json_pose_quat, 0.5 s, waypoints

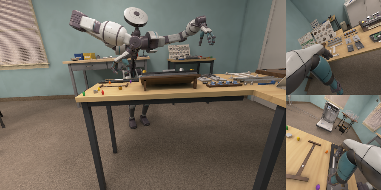R 624 -270 825, 6 -6 -100, -52 -85 3, 29, tips 24 24 134, 25 92 135, 9 54 93. L 520 572 1019, 0 0 -100, -100 0 0, 119, tips 22 14 152, 30 -130 154, 6 -130 154. Base. Camera 1595 -401 969, -91 27 -31, 30 95 -5
{"right": {"position": [0.624, -0.270, 0.825], "rotation": [0.023, 0.962, -0.269, 0.035], "gripper": 0.029, "thumb": [0.024, 0.024, 0.134], "index": [0.025, 0.092, 0.135], "middle": [0.009, 0.054, 0.093]}, "left": {"position": [0.520, 0.572, 1.019], "rotation": [0.000, 0.707, -0.707, 0.001], "gripper": 0.119, "thumb": [0.022, 0.014, 0.152], "index": [0.030, -0.130, 0.154], "middle": [0.006, -0.130, 0.154]}, "base": [0.000, 0.000, 0.000]}

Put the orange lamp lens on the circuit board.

{"right": {"position": [0.611, -0.347, 0.810], "rotation": [0.023, 0.957, -0.290, -0.003], "thumb": [0.024, 0.023, 0.134]}, "left": {"rotation": [0.000, 0.707, -0.707, 0.000]}}
